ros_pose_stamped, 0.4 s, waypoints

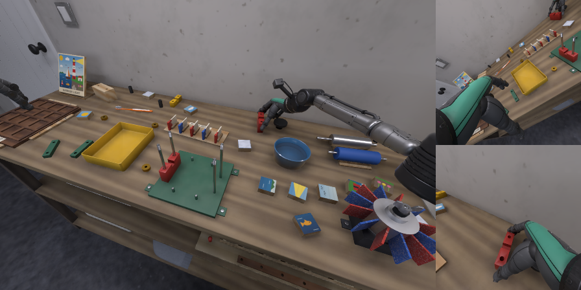R 726 -270 39, 13 48 -87, 97 -25 0, 96, tips 15 -9 124, 24 103 125, 6 103 125, -10 40 66, -21 40 59. L 500 405 240, -1 1 -100, -90 43 1, 96, tips 15 12 123, 23 -106 124, 6 -106 125, -10 -40 66, -21 -39 60. Base. Head -7 36. Camera 138 -11 452, 73 -10 -67, -12 -99 1
right_pose: {position: {x: 0.7256, y: -0.2701, z: 0.0387}, orientation: {x: -0.764, y: -0.591, z: -0.205, w: 0.158}}
right_gripper: {position: 0.0960}
right_thumb: {thumb_x: 0.0147, thumb_y: -0.0093, thumb_z: 0.1239}
right_index: {index_x: 0.0237, index_y: 0.1025, index_z: 0.1254}
right_middle: {middle_x: 0.0059, middle_y: 0.1028, middle_z: 0.1254}
right_ring: {ring_x: -0.0102, ring_y: 0.0402, ring_z: 0.0658}
right_little: {little_x: -0.0213, little_y: 0.0396, little_z: 0.0592}
left_pose: {position: {x: 0.4999, y: 0.4053, z: 0.2398}, orientation: {x: 0.534, y: -0.846, z: -0.004, w: 0.002}}
left_gripper: {position: 0.0960}
left_thumb: {thumb_x: 0.0151, thumb_y: 0.0123, thumb_z: 0.1230}
left_index: {index_x: 0.0232, index_y: -0.1056, index_z: 0.1243}
left_middle: {middle_x: 0.0060, middle_y: -0.1062, middle_z: 0.1253}
left_ring: {ring_x: -0.0102, ring_y: -0.0399, ring_z: 0.0661}
left_little: {little_x: -0.0211, little_y: -0.0392, little_z: 0.0597}
base: {forward: 0.0000, left: 0.0000, turn_left: 0.000}
head: {pan: -0.121, tilt: 0.621}

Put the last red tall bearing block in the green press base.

right_pose: {position: {x: 0.7255, y: -0.2702, z: 0.0386}, orientation: {x: -0.764, y: -0.591, z: -0.205, w: 0.158}}
right_gripper: {position: 0.0757}
right_thumb: {thumb_x: 0.0147, thumb_y: 0.0034, thumb_z: 0.1241}
right_index: {index_x: 0.0237, index_y: 0.0920, index_z: 0.1256}
right_middle: {middle_x: 0.0059, middle_y: 0.0902, middle_z: 0.1254}
right_ring: {ring_x: -0.0103, ring_y: 0.0401, ring_z: 0.0657}
right_little: {little_x: -0.0210, little_y: 0.0396, little_z: 0.0593}
left_pose: {position: {x: 0.4999, y: 0.4053, z: 0.2400}, orientation: {x: 0.534, y: -0.846, z: -0.004, w: 0.002}}
left_thumb: {thumb_x: 0.0151, thumb_y: 0.0120, thumb_z: 0.1231}
left_index: {index_x: 0.0226, index_y: -0.1057, index_z: 0.1242}
left_middle: {middle_x: 0.0055, middle_y: -0.1062, middle_z: 0.1253}
left_ring: {ring_x: -0.0102, ring_y: -0.0399, ring_z: 0.0663}
left_little: {little_x: -0.0211, little_y: -0.0391, little_z: 0.0603}
head: {pan: -0.123, tilt: 0.621}
